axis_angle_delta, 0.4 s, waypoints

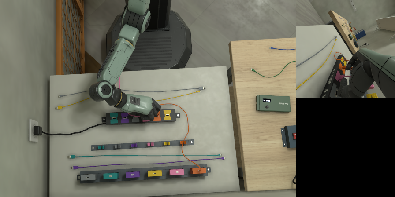R 600 -42 901, 39 20 -90, -1 98 21, 18, tips 23 29 129, 23 81 130, 8 53 91, -13 49 80. Base. Camera 803 -51 2269, -20 1 -98, 5 100 0

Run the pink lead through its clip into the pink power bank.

position: -12.2 5.4 3.3; rotation: -0.84 0.36 -0.41 10.2; gripper: 1.5; thumb: 0.0 0.3 -0.1; index: 0.0 0.0 0.0; middle: 0.0 0.0 -0.1; ring: 0.0 0.0 0.0
base: 0.0 0.0 0.0
